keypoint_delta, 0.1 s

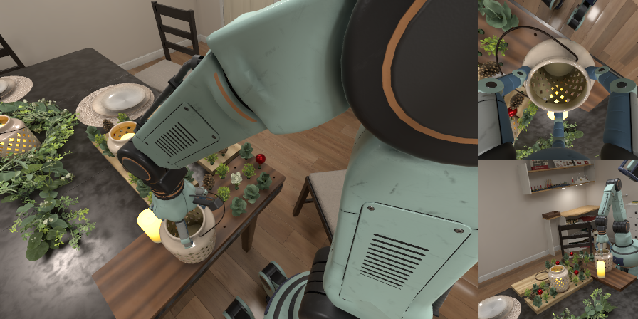R -133 503 229, 1 100 1, -67 1 -74, 91, tips 0 -54 146, 46 27 146, -45 27 146. Base. Head -42 50. Camera 676, 0 76 65, 100 0 0

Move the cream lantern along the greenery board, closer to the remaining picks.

R500501501497499496503499502t500497500i502500500m498500500 B500500500
